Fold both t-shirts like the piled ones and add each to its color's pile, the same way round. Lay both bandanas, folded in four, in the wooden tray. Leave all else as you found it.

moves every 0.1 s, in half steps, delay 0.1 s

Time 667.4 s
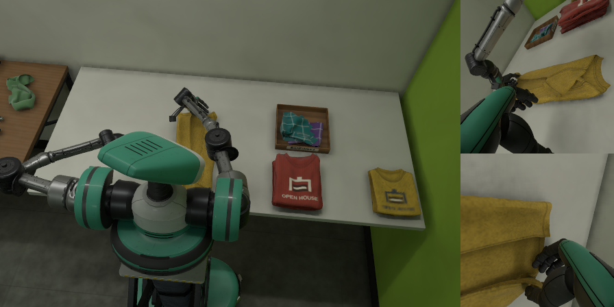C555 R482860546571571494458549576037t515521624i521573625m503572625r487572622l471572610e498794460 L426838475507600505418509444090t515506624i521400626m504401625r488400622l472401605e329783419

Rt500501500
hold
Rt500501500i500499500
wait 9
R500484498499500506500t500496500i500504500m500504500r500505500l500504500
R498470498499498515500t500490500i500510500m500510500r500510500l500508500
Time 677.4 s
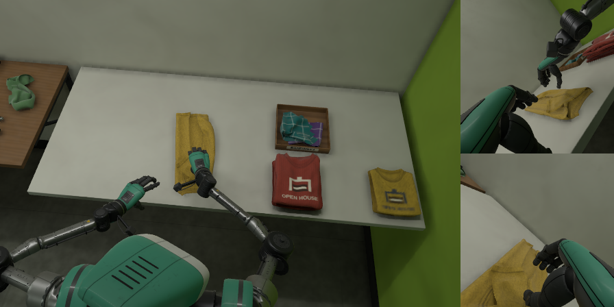C555 R472844470488586549480450584044t515517624i521576626m504576625r488577622l472579609e545812369 L432839433533581548454558433095t515509624i521399626m504398625r488397622l473401605e337791346

R517516464519524502500 L528540525525480484500e529562531
R522520461516524501500 L537552521526480486500
R528524457516524501500 L544562517526480486500
R532528457516524501500 L548570513524480489500
R530530459516520499500 L544568507523482491500
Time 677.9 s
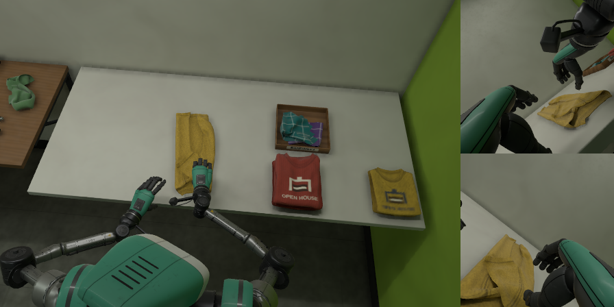C555 R477847461498577563498437577044t515517624i521576626m504576625r488577622l472579609e546824360 L440851439532565569473576441095t515509624i521399626m504398625r488397622l473401605e346808353

R525526464514518497500 L540560504519484494500
R519520474510514498500 L531546502513488495500
R514514481508510498500 L522532499509492496500
R508508490 L512516498
hold
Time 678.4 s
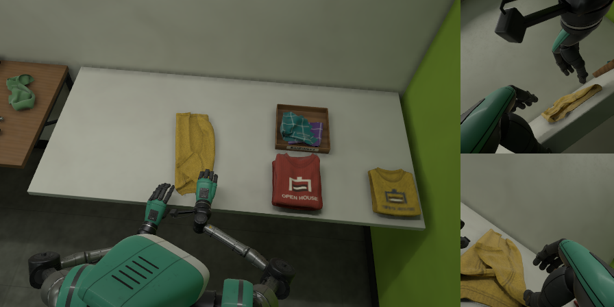C555 R483852454506571571507429570044t515517624i521576626m504576625r488577622l472579609e547831353 L448863440527553580484585449095t515509624i521399626m504398625r488397622l473401605e359825356

hold
L500500500
L500500502
R502502498 L505502503
R503506495 L508506507
R507510492 L514514509
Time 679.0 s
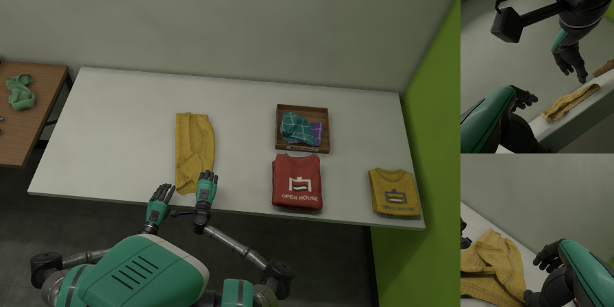C555 R483852453507571571506429570044t515517624i521576626m504576625r488577622l472579609e548831352 L449863441527553580483585449095t515509624i521399626m504398625r488397622l473401605e360826357

R506512491 L517518513
R507514492 L519522512e524510515
R505514495 L517522511
R506514499 L515524511
R504512499 L510526510
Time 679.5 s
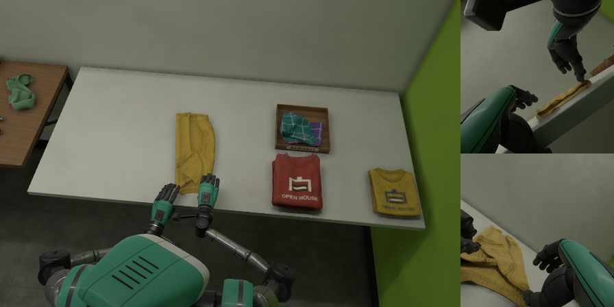C555 R485856452506571571506429570044t515517624i521576626m504576625r488577622l472579609e549832351 L453868444527553580483585449095t515509624i521399626m504398625r488397622l473401605e365829359

R504510501 L510528508
R503510504e499496504 L508528507
R502508508 L507526505
R502506510 L505522505
R502506508 L503518504
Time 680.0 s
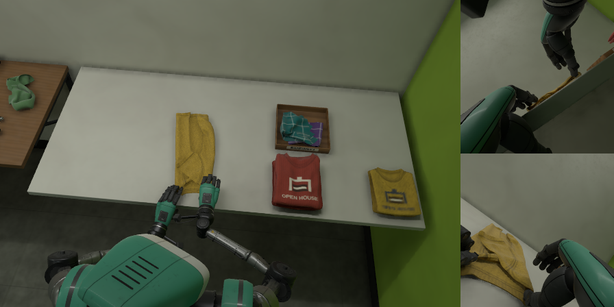C555 R485858453506571570506429570044t515517624i521576626m504576625r488577622l472579609e549832351 L455875446527553580483585449095t515509624i521399626m504398625r488397622l473401605e371832360

R502504508 L500512502
hold
L500504500
hold
Lm500502500
Lm500503500
R499500506
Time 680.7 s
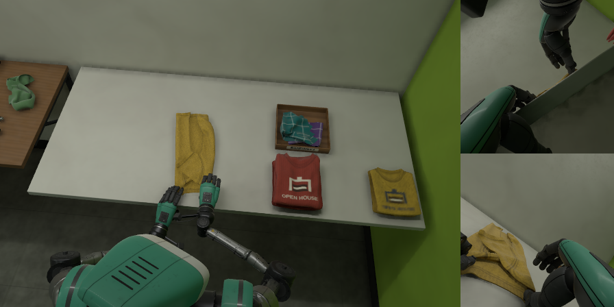C555 R486859454506571570506429570044t515517624i521576626m504576625r488577622l472579609e548832351 L455877446527553581484585450096t515509624i521397625m504396625r487397622l473401605e372833360

R500500512
R501498522 Li499501500m500503501r500501500
R502498528
R500498531 Lm500504501
R500500529
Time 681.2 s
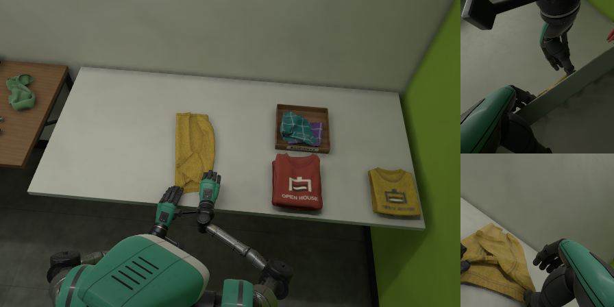C555 R486859459507571570506429570044t515517624i521576626m504576625r488577622l472579609e546831353 L456877446527553581484585450096t515509624i521398625m504397625r487397622l473401605e372833360

R500500529
R500500531 Li500500499
R498498531 Li500500499
R500500529 Li501499499m500504500
R510500520e499490513 Li501498498
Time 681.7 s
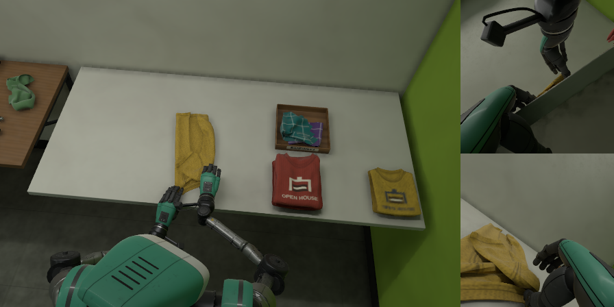C555 R486859466507571570506429570044t515517624i521576626m504576625r488577622l472579609e542830357 L456877446527553581484585450096t515509624i521399626m504397625r487397622l473401605e372833360

R521498514 Li500497498
R530498506 Li500496498
R529500500 Li500495498
R528500496 Li500495497
R524500497 Li500495497
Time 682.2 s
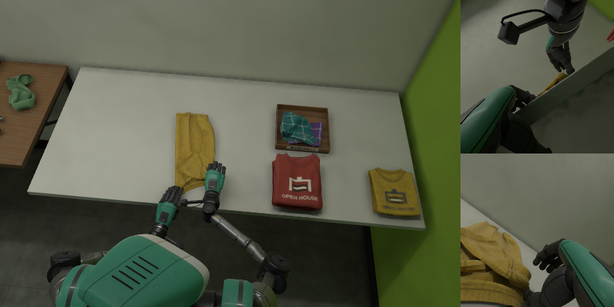C555 R491859468507571570506429570044t515517624i521576626m504576625r488577622l472579609e544829357 L456877446527553581483585450096t515509624i521397625m504397625r487397622l473401605e372833360

R518500496 Li500494497m501505501
R512500498 Li500498499
R506498499 Li500501500r500499500
hold
R500500500 Li501500500r501500500
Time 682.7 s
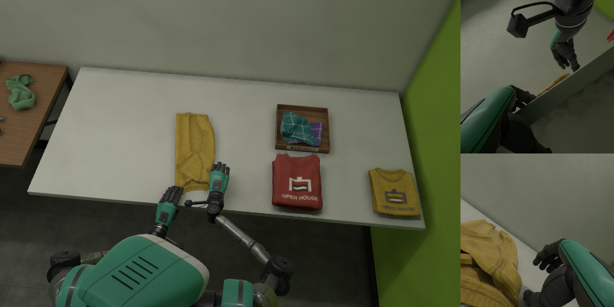C555 R495859468506571570506429570044t515517624i521576626m504576625r488577622l472579609e547828355 L455877446527553581484585450096t515509624i521398625m504397625r487397622l473401605e372833360

Lm500505501r500501500
R500500498
R502496491 Li500499500
R505494483
R504490473 Lm499505501
R499486465
R488486464e514500489 Li500501500
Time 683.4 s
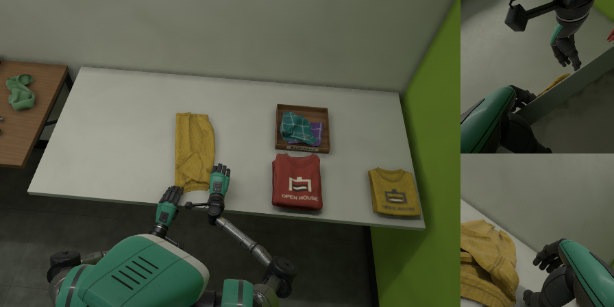C555 R495858464507571571506429570044t515517624i521576626m504576625r488577622l472579609e550829353 L455877446527553581484585450096t515509624i521397625m504397625r487397622l473401605e372833360

R475488468e504500497 Lm500506501
R465492479
R457496491
R455502499
R457508507
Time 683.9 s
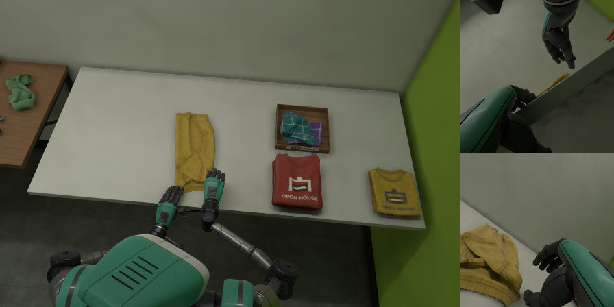C555 R489855458506571571506429570044t515517624i521576626m504576625r488577622l472579609e550829353 L455877446527553581483585450096t515509624i521397625m504397625r487397622l473401605e372833360

R465516509 Lm500506500
R475520509
R489520506
R497516505 Li499501501
R498510502
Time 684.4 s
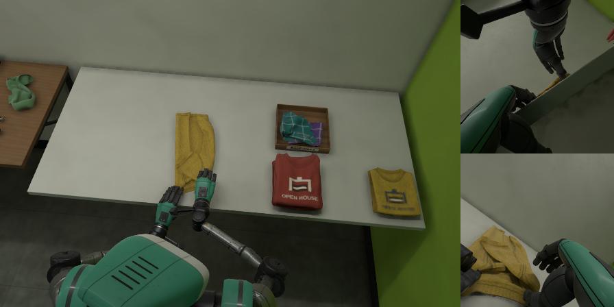C555 R481859459507571571506429570044t515517624i521576626m504576625r488577622l472579609e542832355 L455877446527553581483585450096t515509624i521397625m504397625r487397622l473401605e372833360

hold
Lm500506501
hold
Li500502501
R501500496 Lm501507501
R502500491t500497501
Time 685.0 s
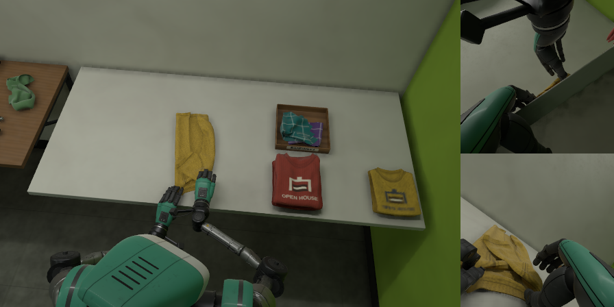C555 R481860460506571571506429570043t515519624i521576626m504576625r488577622l472579609e542832355 L456877446527553581483585450096t515509624i520398625m504397625r487397622l473401605e372833360

R503500485 Li501501500
R502502481e513500493
R504502479e513500493 Lm500506501
R504502479t500496500e512500491
R504502479t499496500 Li500499500
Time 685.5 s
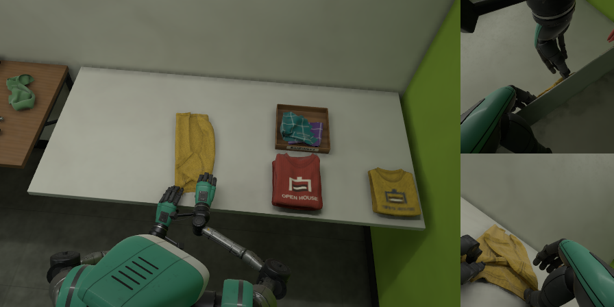C555 R482860455506571571506429570042t515519625i521576626m504576625r488577622l472579609e544832353 L455877446527553581484585450095t515509624i521399626m504398626r487397622l473401605e372833361

R503502483t499495500
R503502487
R502502491t499495500 Li500499500m500505500
hold
Rt499494500
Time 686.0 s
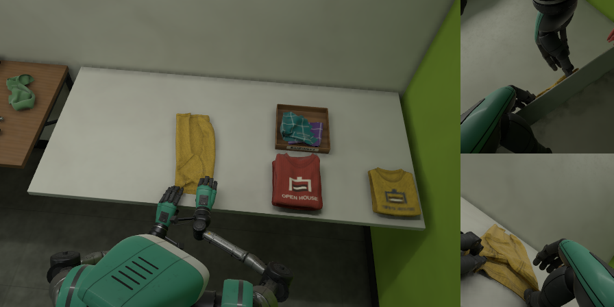C555 R482860451506571571506429570043t515519624i521576626m504576625r488577622l472579609e547833351 L455877446527553581484585450096t515509624i521398625m504398625r487397622l473400605e372833360

hold
Lm499506501
R500500500
R501492496
R503482487t500494500
R504478473t500496500
R507480458504498499500t500502500
R507492445510492498500t500504500e537498470
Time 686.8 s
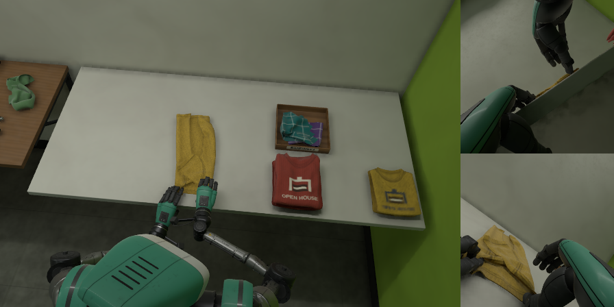C555 R483857448506571570506429570049t515513624i521576626m504576625r488577622l472579609e549833350 L456877446527553581483585450096t515509624i521398625m504398625r487397622l473400605e372833360

R508502441514488499500e543496462
R507508447516486501500e539496463 Li500500499
R507512454516486501500t500501500 Lm500506500
R505512466514488499500
R501508475510492500500 Li500499499
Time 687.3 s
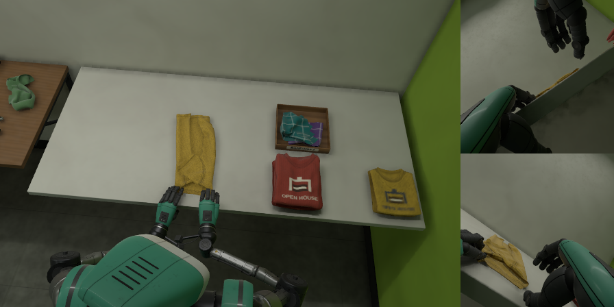C555 R484857435499562578500422562045t515516624i521576626m504576625r488577622l472579609e558832341 L456877446527553581483585450095t515509624i521399626m504398625r487397622l473400605e372833360

R500504488 Li500498499m501505501
Li500497498
Li501496498
Li501495497
Li501494497
Rt500498500i500503500m500503500r500502499l500503500 Li500494497m500505501
R502506498502498500500t500492500i500508500m500509500r500508499l500509500 Li500495498
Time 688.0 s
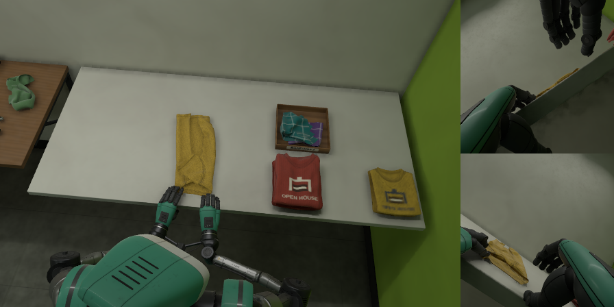C555 R484858431497559581498419559045t515517624i521576626m504576625r488577622l472579609e560832338 L455877446527553581484585450096t515509624i521397625m504398625r487397622l473400605e372833360

R503514493504494499500t500487500i500513500m500514500r500513500l500512499 Li500499500
R506524489506492499500t500483500i500516500m500516500r500516500l500513497 Li500501500
R507528486506492501500t500483500i500517500m500517500r500514500l500513495
R508532488507490503500t500487500i500509500m500512500r500511500l500510496 Li500501500
R507534494506490501500i500505499r500507500 Lm500505500
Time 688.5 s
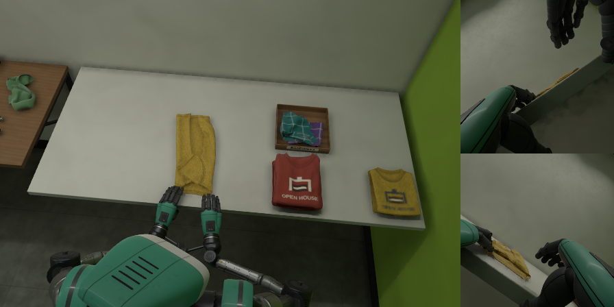C555 R485862429493556583495417556084t515498625i521597626m504596626r488595622l472596606e561832336 L455877446527553581484585450096t515509624i521397625m504397625r487397622l473400604e372833360

R505532505504494501500r500504500l500502499
R504526518
R503518526
R503510532
R503506534e488498521 Lm500506501
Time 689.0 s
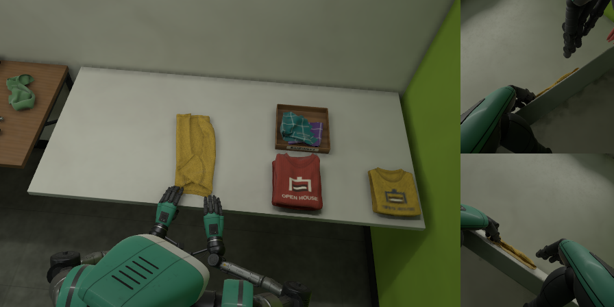C555 R486869431489553584493415553093t515491624i521597627m504602625r487603622l472601604e560833336 L455877446527553581483585450096t515509624i521397625m504397625r487397622l473400604e372833360

R503508536e486498523
R501510535
R501514533
R500516531
R501520526
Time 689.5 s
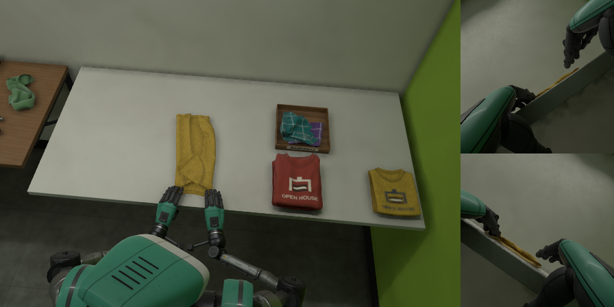C555 R487872440489553584493415553094t515491624i521597627m504602625r487603622l472601604e556833341 L455877446527553581483585450096t515509624i521397625m504397625r487397622l473400604e372833360

R500522518
R502524512 L500504500
R501520506
R500514502i500505499 L500506500
R500510500500500500500i500504499
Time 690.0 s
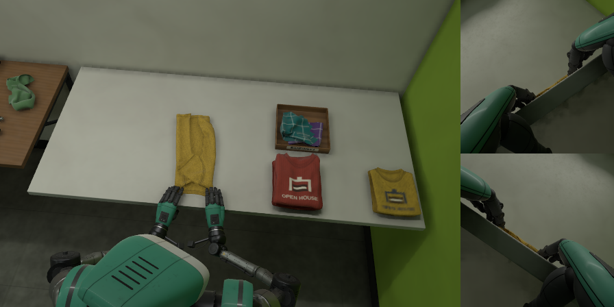C555 R487877445489553584493415553095t515491624i521599626m504602625r487603622l472601604e552835343 L455877446527553581483585450096t515509624i521397625m504397625r487397622l473400604e372833360

Ri500503499 Lm499506502
hold
Rm500497500 Li500501501
R500504500i500500499 Lm500507501
R499504494 L497504495
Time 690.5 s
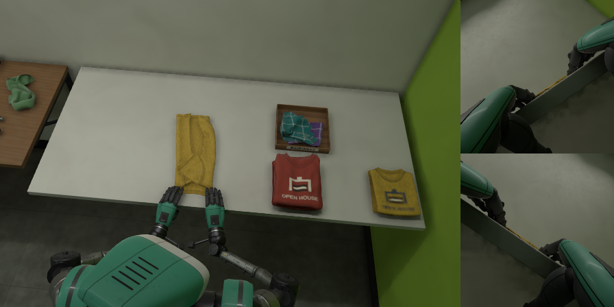C555 R487878445489553584493415552096t515491624i521603625m504604625r487603622l472601604e552835343 L456877446527552581484585450096t515509624i521397625m503397626r487397622l473399604e372833360

R497504486m500496501 L498504488m501508500
R497504476i500500499 L495504478i500502500
R495504468m500495501 L496504470i500502501
R497504464 L495506466
R495504464i500500499 L495506466
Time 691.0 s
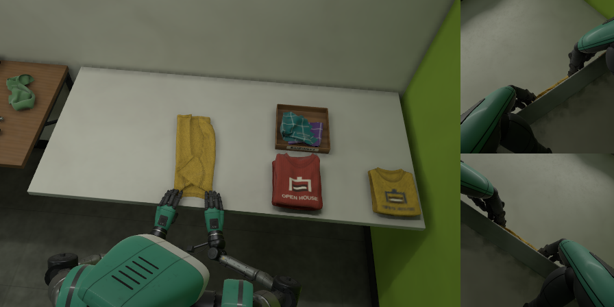C555 R486877440489552584493415552096t515491624i521602625m504604625r487603622l472601604e553835341 L455877442527553581484585450096t515509624i521397625m504397625r487397622l473399604e370833359

R495506464i500500499m500494500 L495506466
R495506464i500501499m500494501e512498487 L495506466
R497506464i501502498 L493506467
R497506464i501503498 L493506467i499502501m500508501e488496492
R497506468i501504498 L495506468
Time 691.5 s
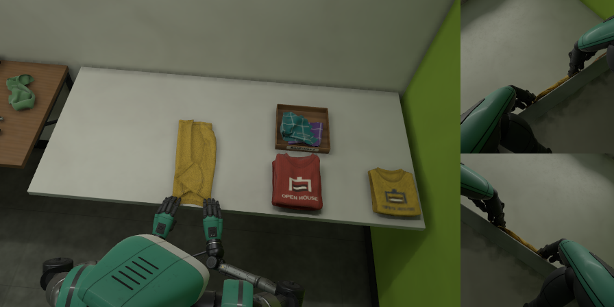C555 R485877431489552584494415552096t515491624i521602625m504604625r487603622l472601604e556835337 L453877434527553581484585450096t515509624i521397625m504397625r487397622l473399604e367833355

R496506470i500504497 L496504472
R497506478i500505497m501493500 L495506478
R497504484i500502499 L497506484
R498504492i500498501m501491500 Li501501500
Ri500496502m500491501
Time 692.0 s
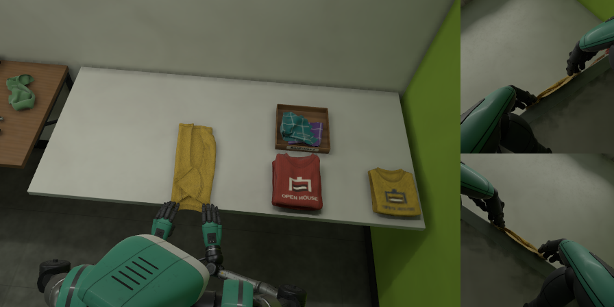C555 R485877425489552584494415552096t515491624i521607623m504604625r487603622l472601604e557836334 L453877428527553581484585450095t515509624i520399626m504398625r487397622l473399604e365832353

Ri500496502
hold
Rm500491501 Li500499500
Rm500490501 Lm500507500
R500504500498500498500
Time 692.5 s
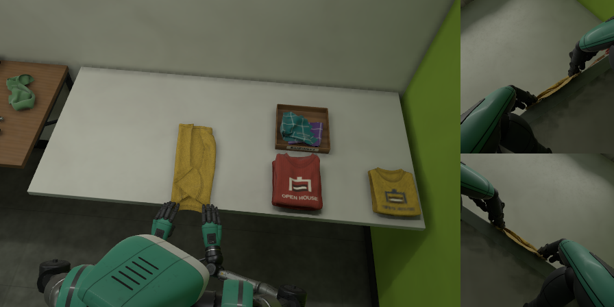C555 R485877425489552585494415552096t515491624i521603625m504604625r487603622l472601604e557836334 L453877428527552581484585450095t515509624i521399626m504398625r487397622l473399604e365832353

Ri500498500
hold
R500498500m500490501 L500498500i501500500
R500490500 L500490500
R499482506 L500480508
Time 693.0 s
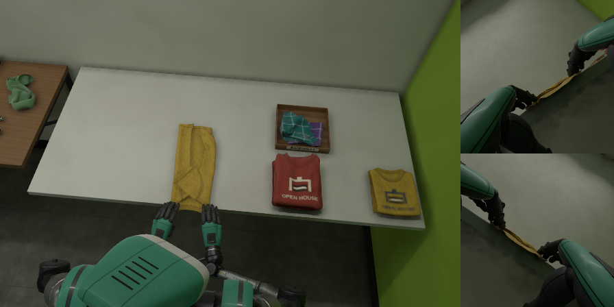C555 R484877425489553584493415552095t515491624i521602625m504601625r487603622l472601604e557836334 L453877428527553580483585450095t515509624i521398626m504399625r487397622l473399604e365832353

R499476515m500493501 L499476516i500499500
R497482527i500501500m500497501 L499482527m500501501
R499492535m500503500 L501494533m500495500
R499510527m500507499 L501510526m500494500
R501520514m500507499 L501520514m500495499
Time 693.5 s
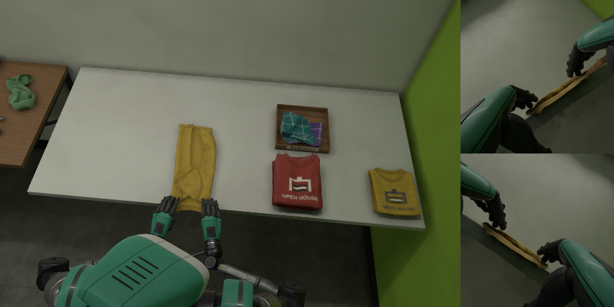C555 R484873431489553584493415553093t515491624i521603625m504596626r487603622l472601604e557835336 L453873434527553580483585449094t515509624i522398625m504401626r487397622l473399604e364831355

R498522502m500505499 L501522504
R500516500 L500518500
R500510500m500501500
R500506500 Li499501500
Ri500498501 Lm500502501
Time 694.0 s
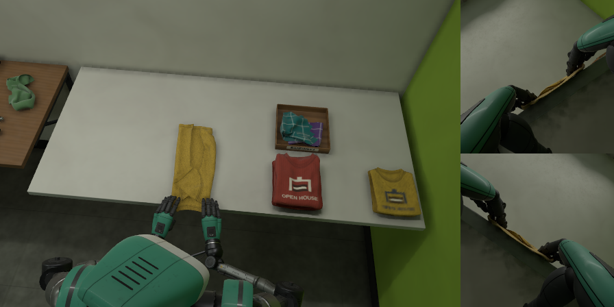C555 R484877432489553584493415552096t515491624i521604625m504604625r487603622l472601604e555836337 L453877435527553580484585450096t515509624i522396625m504396625r487397622l473399604e367832355

Li499502501
Ri500497501m500497500 Lm500503501
R499502496i500496501m500497501 L499504496i500503501
R498502490 L498504490i500504501
R498504482i500496501m500497501 L496504482m500504501
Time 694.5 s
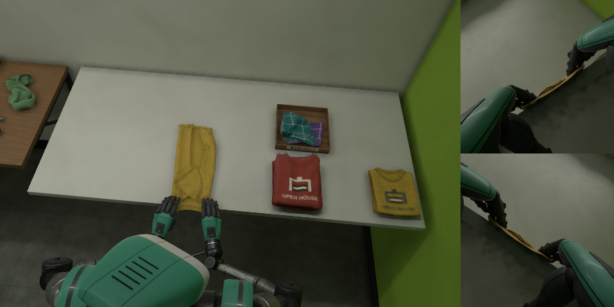C555 R484877431489553584493415552096t515491624i521604625m504604625r487603622l472601604e555836337 L453877434527553581484585450096t515509624i521396625m504396625r487397622l473399604e367833355

R497504478e507498496 L495504477
R497504476m500496500 L497504476
R498504480i499495501 L497504478i500504501m500505500
R499504484i499495502m500495501 L499504484e496496499
R500504488 L498504488m500506500
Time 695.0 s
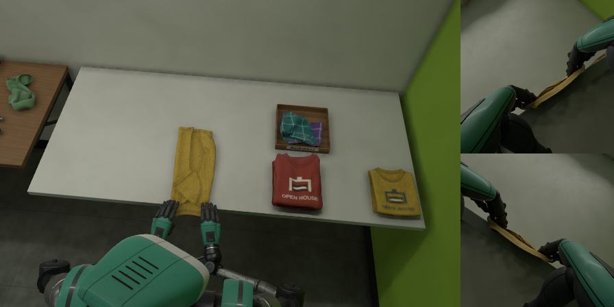C555 R483877426489553584493415552096t515491624i521603625m504604625r487603622l472601604e556836336 L452877429527553580484585450096t515509624i521397625m504396625r487397622l473399604e365833353

Ri500494502 L498504492i500505502
hold
Rm501495500
Rm501494500 Lm501505501
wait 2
Lm500506501
R500504498i501494502
R499500496 L500500498
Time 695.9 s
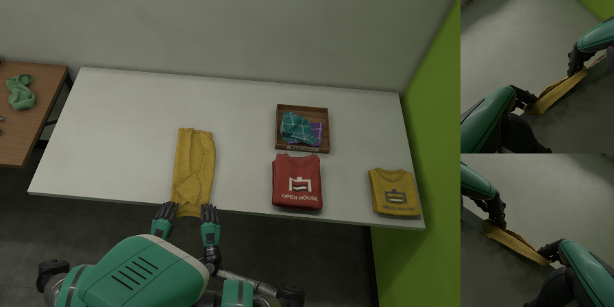C555 R483877425489552584493415552096t515491624i521603625m504603625r487603622l472601604e557836335 L452877428527553581484585450096t515509624i521398625m504397625r487397622l473399604e364832353

R501494494 L499494494
R500486490 L496486491
R498478490500500500500m499497500 L494478491500500500500
R498480500509498502500i499499500m499499500 L496480501510500498500i500499500m500501500
R496490511519496502500i499503499m500503500 L498490511519502494500i500497499m500496499
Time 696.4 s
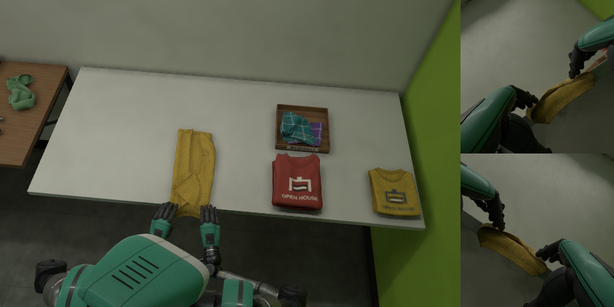C555 R483874424489553584493415552091t515491624i522597627m504598625r487603622l472601604e558835334 L451874427527553580484585450091t515509624i521402626m504402626r487397622l473399604e362831352

R495500517523496503500i500506498m500504500 L501500516523504491500i500497499m500495499
R496502519523496503500 L502502518521506492500i500497499
R497500517519496502500m500502500 L501502516517504494500
R498500511515498501500 L500502512513502495500
R499500504
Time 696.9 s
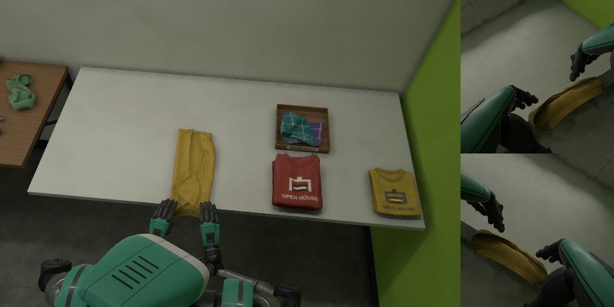C555 R482873428485537592494407537094t515491624i521598627m504602625r487603622l472601604e554837337 L451873430532537587487593465094t515509624i521401626m504398625r487397622l473399604e366833354

R500500502502500502500
hold
hold
hold
Rt500505501m500498500r500498500l500498501 L498498500t500497500m500503500r500502500l500502501
R500498500502500500500t500507501i500502499m500495500r500496500l500496502 L498498500502500500500t500494500i500500499m500505500r500505500l500504502
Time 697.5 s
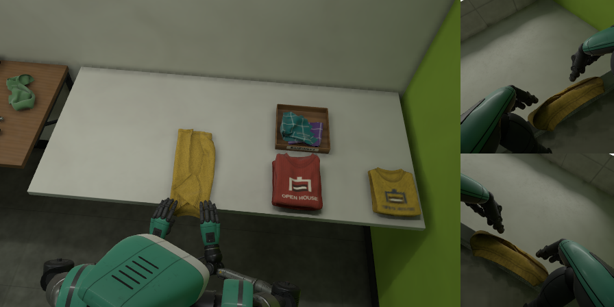C555 R482873429484534593494406534094t515491624i521598627m504602625r487603622l472601604e553838337 L452873431533534588488594468094t515509624i521401626m504398625r487398622l473399604e367834354

Rt500507501r500495500l500496502 Li500500499m500506500r500505500l500505502
R500496500502500502500m500495500r500495500l500495502 L500496500504500499500t500495500i500499499m500505500r500505500l500505502
R500496500504500501500t500503500m500495500r500495500l500495502 Lt500494500m500505500r500505500l499505502
R500496500t500503500i500504498m500495500r500495500l500495502 L500496502504500499500t500494500m500505500r500505500l499506501
R500496500504500499500i500508498m500495500r500495500l500494501 L500496502t500494500i500491498m500505500r500505500l499505501
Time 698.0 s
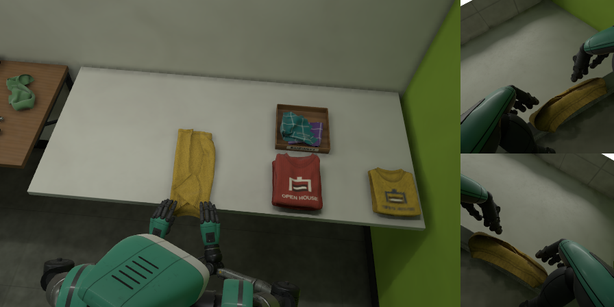C555 R482872429484532593495405531080t515500625i521595627m504594625r488595622l473591609e553838338 L451872431533532589489595470078t515499624i521405627m504406625r487406622l473411609e367834354

Rt500503500m500495500r500495500 L500496500504500499500t500494500m500505500r500505500l500502500
R500496500504500501500i500507498m500495500r500495500l500496500 L500496500t500495500m500505500r500505500l499498499
R500496500t500502500m500495500r500495500l500496500 L500496500504500497500t500495500m500505500r500505500l499497498
R500496502504498501500t500502500m500495500r500495500l500496500 Lt500495500m500505500r500505500l499497498
R500496502t500502500m500495500r500495500l500496500 L500496500504502499500t500495500m500505500r500505500l499494498
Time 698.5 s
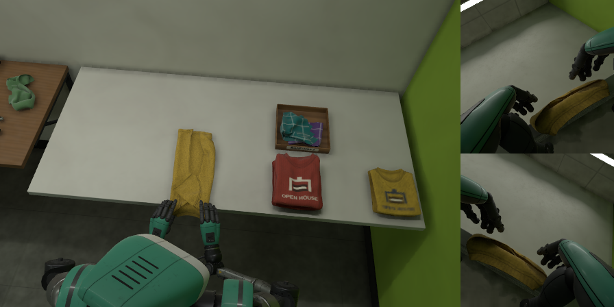C555 R482871429484529594495404529077t515504625i521604625m504587625r488587622l473583609e552838338 L451871432533529590490596473070t515491624i521398625m504414625r487414622l473418611e368834355

R500496500504500499500t500502500m500495500r500495500l500496500 L500496500t500495500m500505500r500505500l499492498
R500496500t500502500m500495500r500495500l500496500 L498496500504500499500m500505500r500505500
R500496500502500502500t500502500m500495500r500495500l500496500 L498496500t500496500m500505500r500505500
R500496500504500501500t500502500m500495500r500495500l500496500 L500496500504500499500m500505500r500505500
R500494500504500501500t500503500m500495500r500495500l500496500 Lt499497500m500505500r500505500
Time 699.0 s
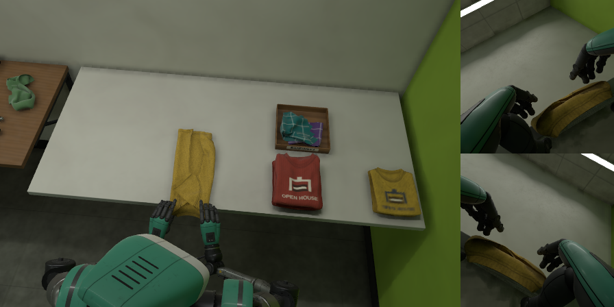C555 R482870429483527595495404526070t515506625i521604625m504579626r488579622l473577609e552838338 L451870432534527590491596475059t516485624i521398625m504422625r488421622l472410609e368834355

Rm500495500r500495500l500496500 L500496500504500497500t499497500m500505500r500505500
R498494502502498502500t500503500m500495500r500495500l500496500 L500496500504500497500m500505500r500505500
R498496502504498501500t500503500m500495500r500495500l500496500 L500496502t500497500m500505500r500505500
R500496500t500503500m500495500r500495500l500495500 L500496502502502500500m500505500r500505500
R500496500504500499500t500503500m500495500r500495500l500495500 L500496502504500499500t500498500m500505500r500505500
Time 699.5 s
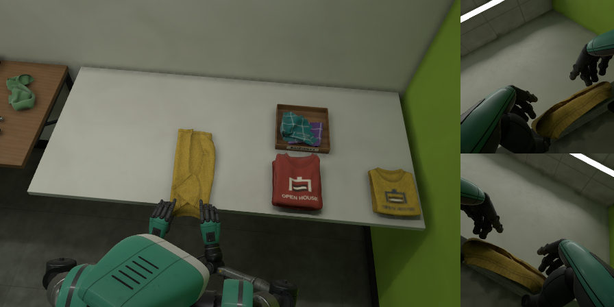C555 R482869429482523596496403523062t515510625i521604625m504571625r488571622l473570609e551838339 L451869432535524591492597478051t515481624i521398625m504430625r488429622l472410609e369834355

R500496500t500504500m500495500r500495500l500495500 L500496500504500499500t500498500m500505500r500505500
R498496500504500501500t500504500m500495500r500495500l500495500 L500496500504500499500t500497500m500505500r500505500
R500496500t500505500m500495500r500495500l500495500 L500496500m500505500r500505500
R500496500504500501500t500505500m500494500r500495500l500495500 L500496500504500497500t500497500m500505500r500505500
R500496502t500506500m500494500r500495500l500494500 L500496500t500497500m500505500r500505500
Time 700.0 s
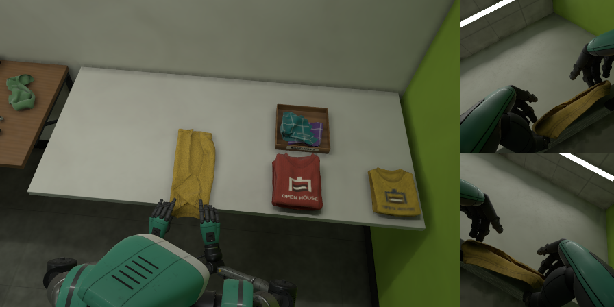C555 R482868429482521596496402520052t515516625i521604625m504563626r488563622l473562609e551838339 L451868432535521591492598481044t515477624i521398625m504438625r488437622l472410609e369834355

R500496500504500501500t500506500m500494500r500495500l500494500 L500496500504500499500t500497500m500505500r500505500
R500496500t500506500m500494500r500495500l500494500 L500496500t500497500m500505500r500505500
R500496500t500506500m500494500r500495500l500494500 L500496500502502500500t500497500m500505500r500505500
R500496500502500500500t500506499m500494499r500495500l500494500 Lt500497500m500505500r500505500
Rt500507499m500493499r500494500 L498498500502500500500t500497500m500505500r500505500
